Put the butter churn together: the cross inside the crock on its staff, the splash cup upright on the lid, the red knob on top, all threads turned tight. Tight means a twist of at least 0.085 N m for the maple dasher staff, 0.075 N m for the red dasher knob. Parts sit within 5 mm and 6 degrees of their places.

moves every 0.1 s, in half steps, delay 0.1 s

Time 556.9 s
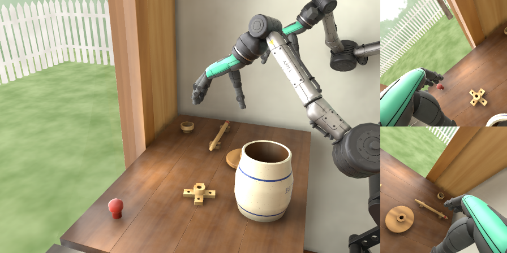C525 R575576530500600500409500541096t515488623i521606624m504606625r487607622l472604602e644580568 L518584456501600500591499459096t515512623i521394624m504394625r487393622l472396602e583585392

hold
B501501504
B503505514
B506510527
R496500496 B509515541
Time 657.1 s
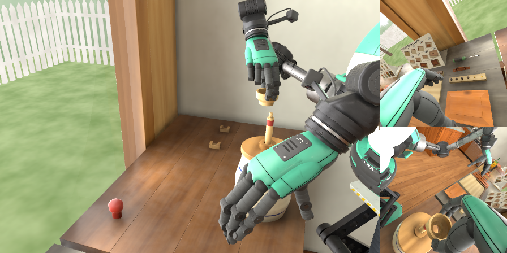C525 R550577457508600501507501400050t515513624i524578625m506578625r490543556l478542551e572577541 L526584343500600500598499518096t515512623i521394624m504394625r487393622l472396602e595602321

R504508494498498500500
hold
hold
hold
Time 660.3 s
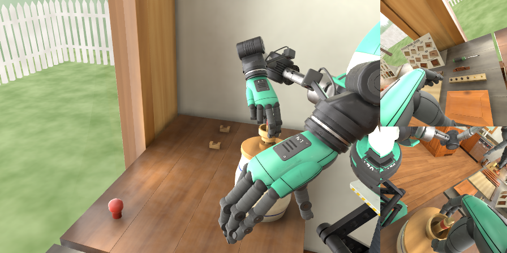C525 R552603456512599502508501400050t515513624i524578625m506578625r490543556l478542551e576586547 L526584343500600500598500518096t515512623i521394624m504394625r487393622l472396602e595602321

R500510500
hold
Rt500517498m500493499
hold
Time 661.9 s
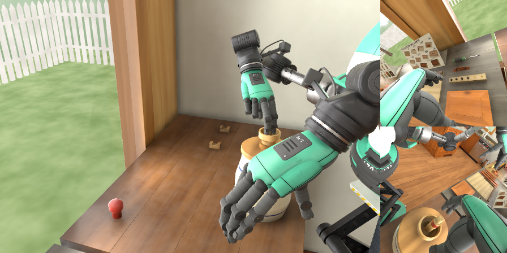C525 R545596455512599501508500400078t515500624i524593625m506593625r490541562l479540556e572584543 L526584343500600500598500518096t515512623i521394624m504394625r487393622l472396602e595602321

R402498491502522502500m500501500r500500502l500500502e470488470
R394524491502536504500t500501500r500500502e480494480
R390546491500548504500r500500502l500500502e486502486
R388556493500554506500r500500502
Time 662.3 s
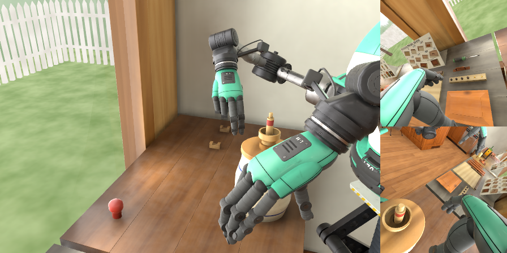C525 R527598453511599500490501401078t515500624i524593625m506593625r490541564l478540558e567582538 L526584343500600500598500518096t515512623i521394624m504394625r487393622l472396602e595602321

R388560493500556506500r500499501
R388562491502556508500l501500501
R388562489502556508500
R388562489502556506500e474498466
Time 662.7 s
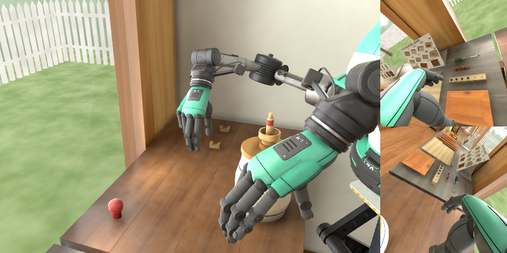C525 R501611451507600497449501414078t515500624i524593625m506593625r490540566l479539560e562585533 L526584343500600500598500518096t515512623i521394624m504394625r488393622l472396602e595602321

R388562489502558506500
R386562491504558506500
R388564489504558506500
R386562489504556506500
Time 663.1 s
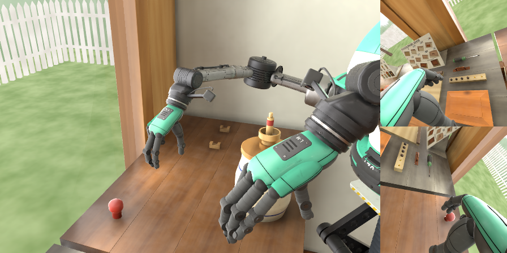C525 R478624449505600497420502441078t515500624i524593625m506593625r490540566l479539560e555585523 L526584343500600500598500518096t515512623i521394624m504394625r487393622l472396602e596602321

R386560489504556508500e459504414
R388560491504556506500
R392556489504554506500
R410554491504546504500
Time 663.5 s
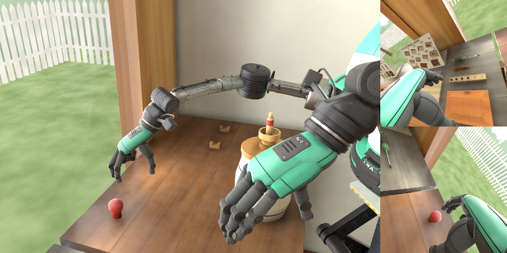C525 R458634447502600498404502471078t515500624i524593625m506593625r490540566l479539560e549586509 L526584343500600500598500518096t515512623i521394624m504394625r487393622l472396602e595602321

R434550492504534504500
R462536496504520504500
R484524498502510504500
hold
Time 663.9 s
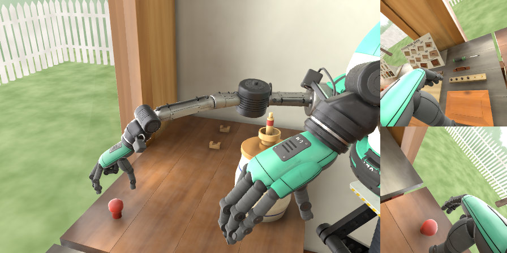C525 R446643446501600500400501491078t515500624i524593625m506593625r490540566l479540560e546593487 L526584343500600500598500518096t515512623i521394624m504394625r487393622l472396602e595602321

hold
R500500500
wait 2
R500500500
R500504500t500506500i500495500m500495500
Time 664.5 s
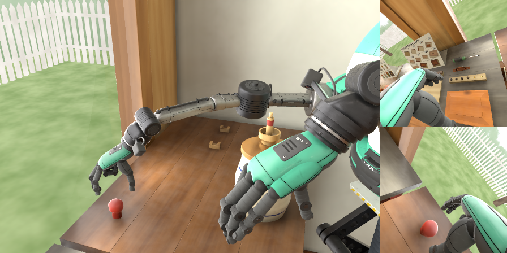C525 R445644446500600500400500492078t515500624i524593625m506593625r490540566l479540560e546593487 L526584343500600500598500518096t515512623i521394624m504394625r487393622l472396602e595602321

R500512498t500512500i500489500m500489500
R498524496t500512500i500488500m500488500
R498536494t500511500i500488500m500488500
R498542494t500511500i500488500m500488500
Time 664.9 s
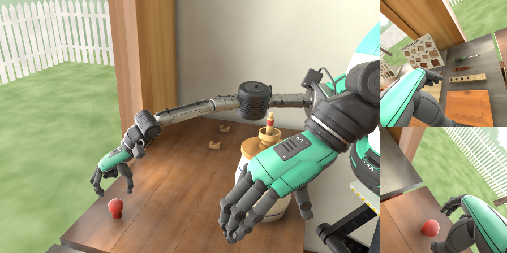C525 R445648446500600500400500492054t515512624i524581625m506582626r490540566l479540560e546596485 L526584343500600500598500518096t515512623i521394624m504394625r488393622l472396602e595602321

R498542498t500510500i500495500m500493500
R500532500t500502500i500495500m500494500
R500522500t500502500i500497500
R500512500t501505499i500497499m500497499
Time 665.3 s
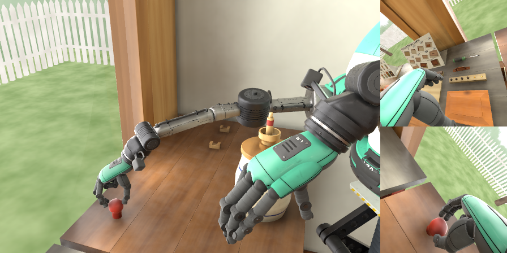C525 R445655445500600500400500492037t515521624i524573626m506572626r490540566l479540560e546599483 L526584343500600500598500518096t515512623i521394624m504394625r488393622l472396602e595602321

Rt501509498i500497499r500500499l500500498
R500504500t501511498i499496499m500495498r500500498
Rt501512498i499495499r500500497l500500497
Rt501512498m500493498
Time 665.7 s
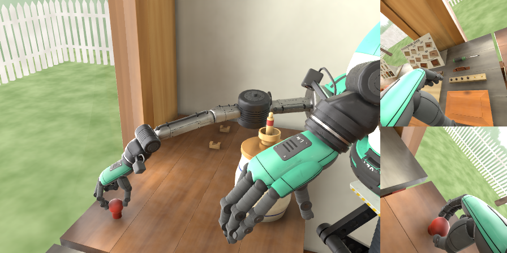C525 R445656445500600500400500492036t515521624i524571625m506572625r490540565l479540558e546600483 L526584343500600500598500518096t515512623i521394624m504394625r487393622l472396602e595602321

Rt501514497i500494499r500501498l500500498
Rt501515497r499501498
hold
Rt501517497i499493499m499492498r500501498l500501499
R500498500t501518496m499491498l500501498
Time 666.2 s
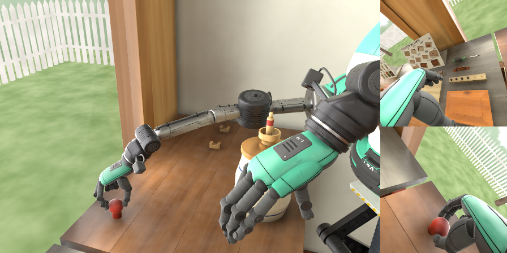C525 R445656445500600500400500492035t515521624i524570625m507572625r490541561l478540556e546600483 L526584343500600500598500518096t515512623i521394624m504394625r487393622l472396602e595602321

R500492500t502519496i499492499r500501498
R504478502500496500500t502520495i499491498m500490497
R512460504500492500500t502521495i499490498m500489497r500500498l500500499
R532442506500480500500t502522494m500488496r500501498l500501498e500456574
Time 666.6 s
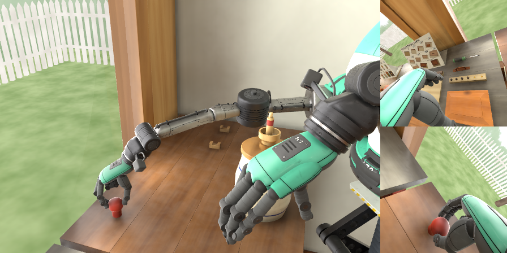C525 R445654445500600500400500490034t515522624i524571625m506572625r490542559l478541554e546599484 L526584343500600500598499518096t515512623i521394624m504394625r487393622l472396602e595602321

R556430506498466500500t502519496i499491498m500490497
R578426510498452500500t501515497i499493499m500491498r500501498
R594424509498442498500t501516496i499492498m500491497l500500499
R602426509500436498500t501517496
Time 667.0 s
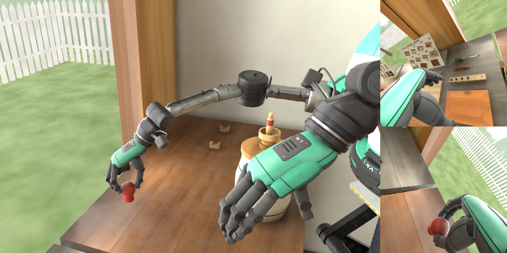C525 R457640446499600500406499465035t515522624i524570626m507572626r490543557l478542552e547590503 L526584343500600501598500518096t515512623i521394624m504394625r487393622l472396602e595602321

R604426509500434498500t501515497i499493498e535480584
R602426509500434496500i499494499m499492498
R602424509500434496500
R602426509498434496500t501516497
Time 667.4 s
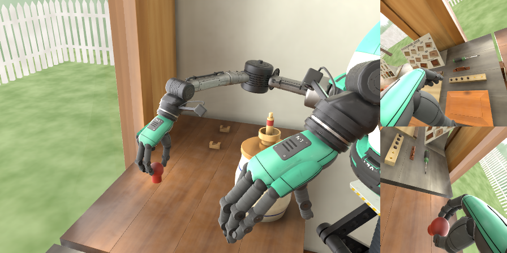C525 R480623448499600501435500424035t515521624i524570625m506572626r490543556l478542551e556586524 L526584343500600501598500518096t515512623i521394624m504394625r487393622l472396602e595602321

R602426509498434498500
R602426509500434498500e520488528
R602424509500434498500t501514497e516486520
R602424507500436496500t501513497e512484512
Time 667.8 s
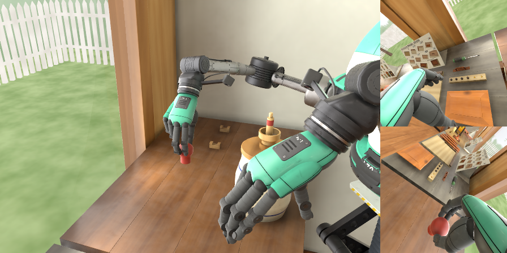C525 R501609450498600500475500403035t515522624i524571626m506572626r490543556l478542551e561584531 L526584343500600500598499518096t515512623i521394624m504394625r487393622l472396602e595602321

R602426509500436496500i499494499m500493498e508484506
R602424509500434496500t501512498e504484500
R602426509500434498500t501513498e500482496
R602426507500434498500e498480490
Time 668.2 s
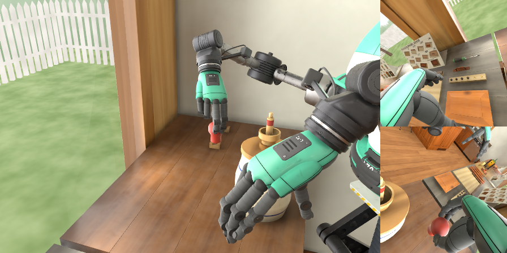C525 R519596452499600500514500401035t515521624i524571626m506572626r490543556l478542551e562582532 L526584343500600500598500518096t515512623i521394624m504394625r487393622l472396602e595602321

R602424507500434498500e494480484
R600424509500434496500e494474480
R600430509502436496500t501512498
R588442507502444498500i499495499
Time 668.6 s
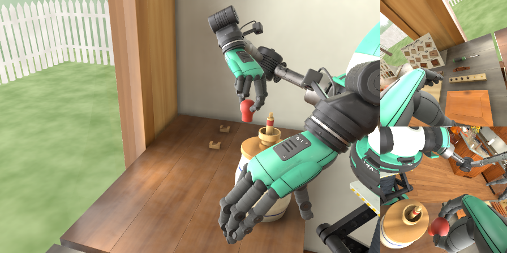C525 R539581454499600500556500417035t515521625i524571626m506572626r490543556l478542551e562578530 L526584343500600500598499518096t515512623i521394624m504394625r487393622l472396602e595602321

R568462506500456498500t501511498m500494498
R544482504500472498500
R522498502500486496500
R508504500500494498500
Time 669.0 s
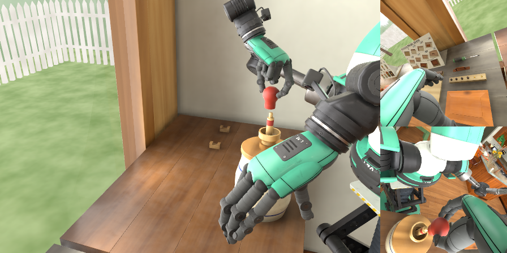C525 R552575455499600500576500435035t515521625i524571626m506572626r490543556l478542551e561575527 L526584343500600500598500518096t515512623i521394624m504394625r487393622l472396602e595602321

R502504500t500512497
hold
hold
Rt501515497i499493498m500492497
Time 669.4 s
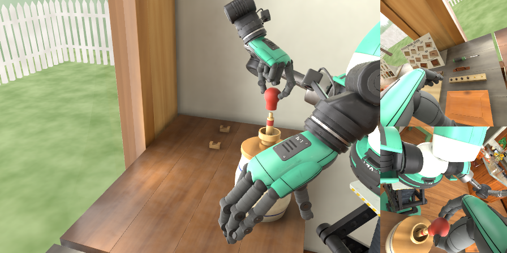C525 R552576455500600500577500436035t515521624i524571626m506572626r490543556l478542551e561576527 L526584343500600500598500518096t515512623i521394624m504394625r488393622l472396602e595602321

R500502502t501517496i499492498m500491497
R502506502500500498500t501518496
R502510504t501520495i499492498m500490497
R504514506498500498500t501517496i499493498m500492497
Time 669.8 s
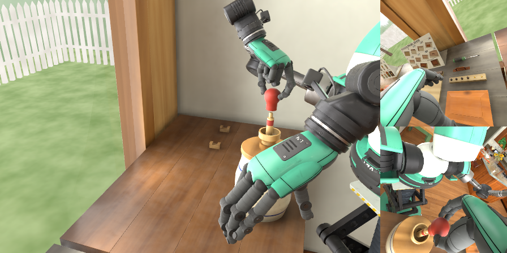C525 R552577455501600500577499436035t514521624i524570625m506572625r490543556l478542551e561577528 L526584343500600500598500518096t515512623i521394624m504394625r487393622l472396602e595602321

R504518506
R502518504498500500500
R500512500t502519496i499492499m500490498
R500508500t502520495i499491498m499490497
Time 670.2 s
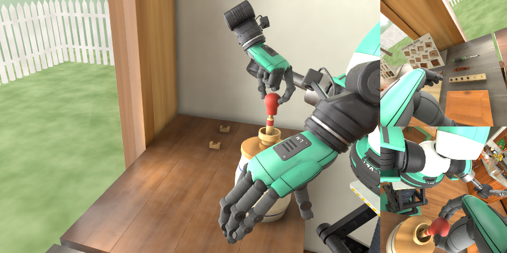C525 R553580456501600498577498436035t515522624i524570625m507572625r490543556l478542551e562579530 L526584343500600500598500518096t515512623i521394624m504394625r487393622l472396602e595602321

Rt502521495m499489497
Rt501519496
Rt501516496i499493498m500491497
Rt501515497i499494499m500492498
hold
R502502500t502522495i499490498m500489497l501500500
R502506500500502500500t503528492i499487497m500486495
R500508500500514500500t503529491i498486496m500485494e514496516
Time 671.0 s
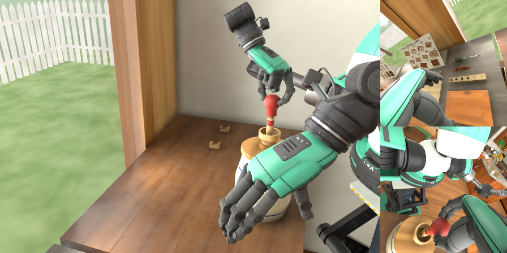C525 R553581456501600498576499435034t514522624i524570625m506572625r490543556l478542551e562579530 L526584343500600500598500518096t515512623i521394624m504394625r487393622l472396602e595602321

R500508500500536500500t503532489i498485496m499484494e524498530
R500508500500564500500t504536487i498484495m499482493e540502548
R500508500502590500500t504537486i498483495
R500508500502608500500t504536487
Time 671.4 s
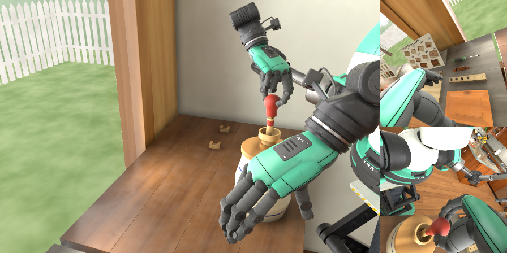C525 R553581456500600499553499415033t514522624i524570625m506571625r490543556l478542551e566579535 L526584343500600500598500518096t515512623i521394624m504394625r487393622l472396602e595602321

R500508500500614500500t504534488i498484495m499483494
R498510500500614502500t504532489i498485496m500484494
R498510500500614502500t504530490i498487496m500485495e550488532
R498510500502616500500t503528492i498487497m500486496
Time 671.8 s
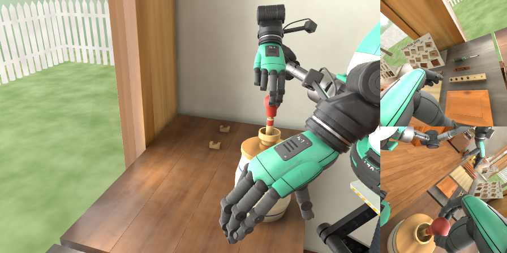C525 R553581456499600499478499402033t514522624i524570625m507571625r490543556l478542551e577579545 L526584343500600501598500518096t515512623i521394624m504394625r487393622l472396602e595602321

R498510502502616500500t503527492i498488497
R498510502502614500500
R498510502502614500500t503526492m499486496
R498510502502616500500t503527492e482432450
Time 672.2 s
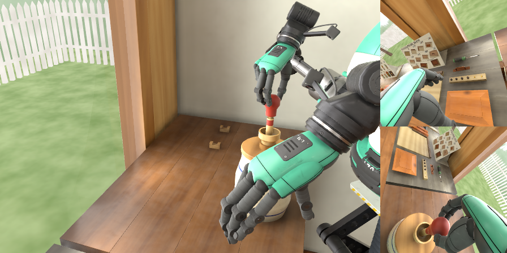C525 R553581456500600500415500447034t514522624i523570625m507572625r490543556l478542551e580573546 L526584343500600500598500518096t515512623i521394624m504394625r488393622l472396602e595602321

R498510502502616502500t503528492i499487497e482422438
R498508502502616502500t503530491i499486497m500485495e482422426
R500508502502614500500t503530490i498486496e494418420
R498508502502604500500e520414428
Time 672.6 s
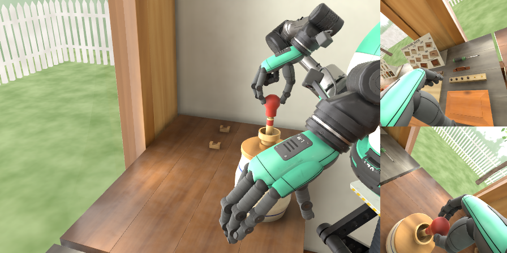C525 R552581456500600499403500524034t515522624i524570625m507571625r490543556l478542551e577558534 L526584343500600500598500518096t515512623i521394624m504394625r487393622l472396602e595602321

R498508502504586500500t503529491e538420440
R500508504502558500500t503530490e534444458
R500508504502528500500e518474480
Rt503531490m499484495
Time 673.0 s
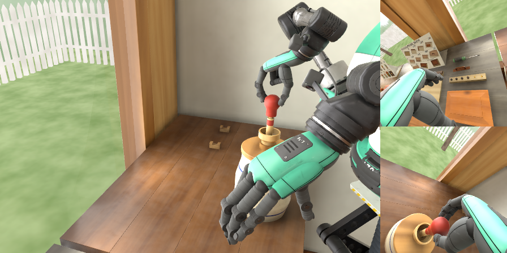C525 R552581455500600500428500569034t515522624i524570625m507571625r490543556l478542551e582543522 L526584343500600501598500518096t515512623i521394624m504394625r487393622l472396602e595602321

hold
R500508502500500498500
Rt503530490m500485495
R500506502t501515497i499493499m500493498
R500504500500498500500t500499500i500500501m500499500
R500502500i500501500m500501500
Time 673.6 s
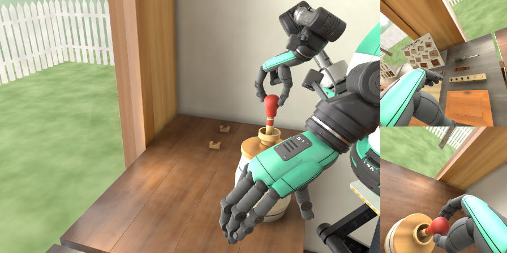C525 R552581456500600500429500570034t515522624i523570625m507571625r490543556l478542551e583542521 L526584343500600500598500518096t515512623i521394624m504394625r487393622l472396602e595602321

R500500500500496500500t500499500i500502500m500502500
R500500500500484500500t500499500m500502500
R502500500500462500500t500498500i500503500m500503500
R502500500500434498500t500493500i500507500m500506500r500498504l500498502
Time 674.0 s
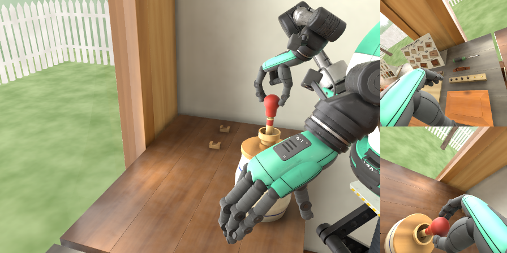C525 R552581455500600500425500567039t515519624i524572625m506574625r490543556l478542551e583543522 L526584343500600500598500518096t515512623i521394624m504394625r487393622l472396602e595602321

R502498500500408498500t500495500i500506500m500505500r500499504l500498505e488564570
R500498502498392498500r500497504l501498505
R500500502498386500500r500499505l500500502
R500500500498386500500t500501500l500500502
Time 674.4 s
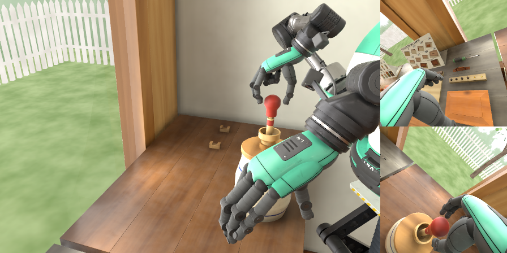C525 R552581455501600500401501514050t515514624i524579625m506579625r490541560l479539555e581554534 L526584343500600501598500518096t515512623i521394624m504394625r487393622l472396602e595602321

R502500500498386498500r500501503
R502498500498386498500r500500502
R502498500498386498500r500500502l500500502
R500498500498386498500
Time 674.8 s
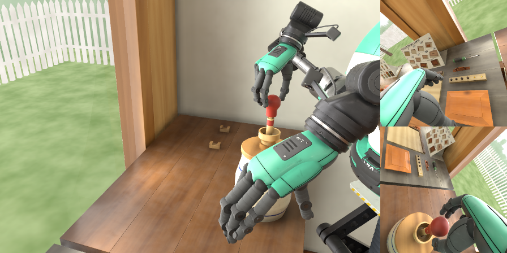C525 R553581456500600501421501439050t515514624i524579625m506579625r490540565l478539557e582570546 L526584343500600500598500518096t515512623i521394624m504394625r487393622l472396602e595602321

R500498500498384498500
R500498500498384498500l501500501
R500498500498386496500e454506468
R500500500498386496500
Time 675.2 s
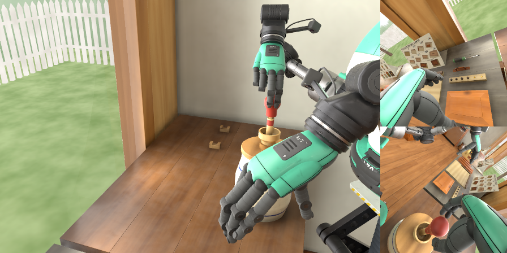C525 R553581456499600501499501400050t515515624i524579625m506579625r490540566l479539559e575577544 L526584343500600500598500518096t515512623i521394624m504394625r488393622l472396602e595602321

R502498498498384498500
R502498498500384498500e434494428
R500498498502386498500e440488422
R500500500502398498500e452482426
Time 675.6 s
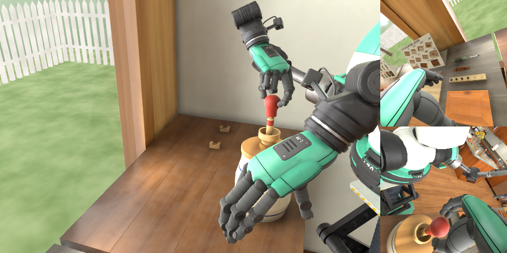C525 R553581456499600500571500429050t515515624i524579625m506579625r490540566l479539560e563576531 L526584343500600500598500518096t515512623i521394624m504394625r487393622l472396602e595602321

R500500500502416498500e470478442
R502498500502446498500e490472466
hold
hold
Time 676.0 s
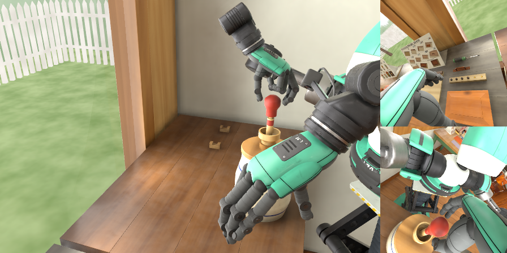C525 R553581456500600500596500473050t515515624i524579625m506579625r490540566l479539560e559572523 L526584343500600500598499518096t515512623i521394624m504394625r487393622l472396602e595602321

R500500502500500500500
hold
hold
Rt500506500i500494500m500494500
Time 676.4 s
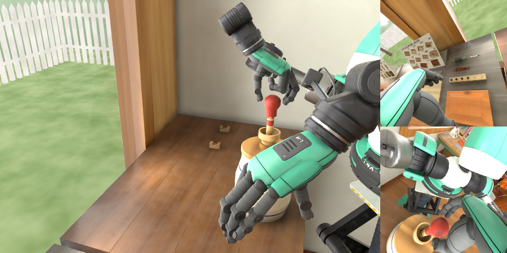C525 R552581456500600500596500473050t515515624i524579625m506579625r490540566l479539560e559572523 L526584343500600500598500518096t515512623i521394624m504394625r487393622l472396602e595602321

Rt500512500i500488500m500488500
R502498500500502500500t500506500i500497500m500498500
Rt501519495i499492498m500492497r500500498l500500498
R500500500500502500500t503535488i498485496m499485494r500500497
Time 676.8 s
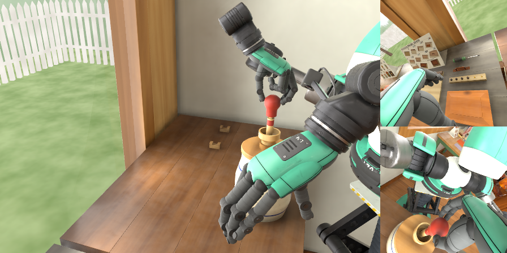C525 R553580456500600500596500472038t515521624i524573626m506574625r490540566l479539559e559572523 L526584343500600500598500518096t515512623i521394624m504394625r487393622l472396602e595602321

R500500500500502500500t505541483i498479494m499479492l501500497
R502502500500504500500r500500497
R502504500t505541483i498477493m499477491r500500497l501500498
R500506500500514500500l500500498
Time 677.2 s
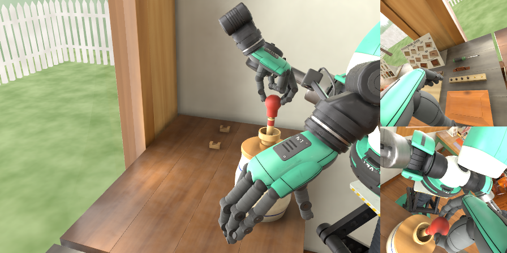C525 R553581456500600500596500471033t515524624i524572625m506573625r491540562l480539556e560572524 L526584343500600500598500518096t515512623i521394624m504394625r487393622l472396602e595602321

R500508500500534500500t505539483i497478493m500478492r499500497l500500498
R500508500500564500500t504537485i497481494m500480493l500500498e530506548
R500508500502592500500t504535487i497482495m500482494r500501497l500501498e548504566
R500508500502608500500t504533488i498483495m499483494l500501498e562506576
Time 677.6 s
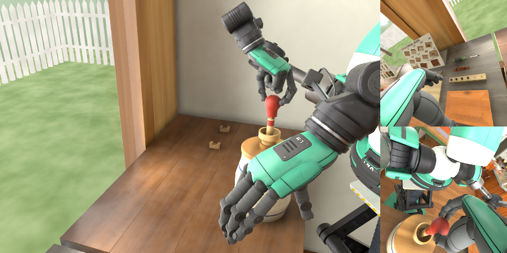C525 R553581456500600500582500443033t515523624i524571625m506572625r490540559l479539553e563573528 L526584343500600501598500518096t515512623i521394624m504394625r488393622l472396602e595602321

R500510500500614502500t504532489i498484496r500501498e566512574
R500510498500616502500m499484495r499501498l500501499e566516568
R500510498500616502500t503531489i498485496l500501499e564510556
R500510498500616500500r500501499e556504542
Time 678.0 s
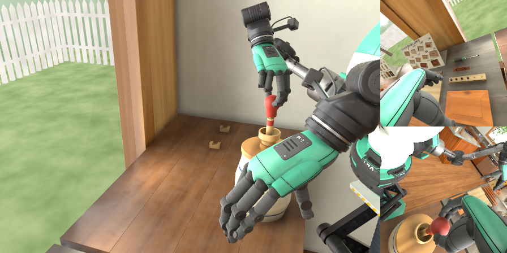C525 R553581456500600501517501401033t515523624i523571625m506572625r490541557l478541552e575574542 L526583343500600500598500518096t515512623i521394624m504394625r488393622l472396602e595602321

R498510498500616500500r500502499e546498530
R498510498500616502500t504532489
R498510500502614502500t504533489i498484496
R498510498502614502500
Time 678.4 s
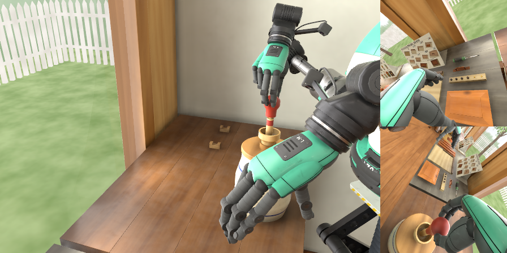C525 R553581456500600500434500425033t515523624i523571625m506572625r490543556l478541551e584571548 L526584343500600500598500518096t515512623i521394624m504394625r487393622l472396602e595602321

R498510498502616500500e474454460
R498510498502616500500
R498508500502616502500
R498508500504616502500
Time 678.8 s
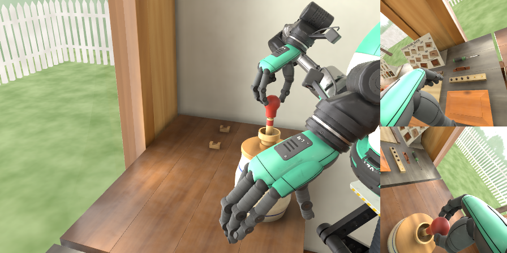C525 R553581455500600499400500495033t515523624i523571625m506572625r490543556l478541551e580560538 L526584343500600500598500518096t515512623i521394624m504394625r487393622l472396602e595602321

R500508500504616500500e485422414
R500508500502604500500e506424422
R500508500502584502500e528430438
R500508502502554500500e528450458
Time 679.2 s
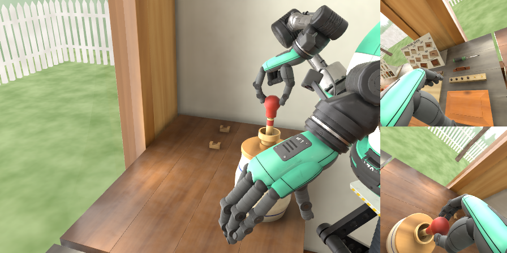C525 R552581455500600499421500562033t515523624i523571625m506572625r490543556l478541551e581545523 L526584343500600500598500518096t515512623i521394624m504394625r487393622l472396602e595602321

R500506502502526500500
hold
hold
Rt504532489
